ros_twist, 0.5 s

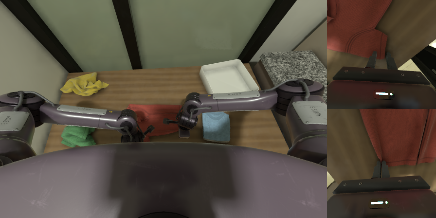R 326 -98 14, 7 -1 -100, 100 -3 7, 3. L 232 121 22, 1 2 -100, -78 -62 -2, 28. Base. Head 0 64. Camera 116 0 722, 44 0 -90, 0 -100 0

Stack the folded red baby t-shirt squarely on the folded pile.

right_twist: {linear: {x: 0.000, y: 0.000, z: 0.000}, angular: {x: 0.00, y: 0.00, z: 0.00}}
right_gripper: {position: 0.001}
left_twist: {linear: {x: 0.006, y: 0.008, z: 0.000}, angular: {x: -0.01, y: 0.00, z: 0.01}}
left_gripper: {position: 0.028}
cmd_vel: {linear: {x: 0.000, y: 0.000}, angular: {z: 0.000}}
head: {pan: 0.00, tilt: 0.00}
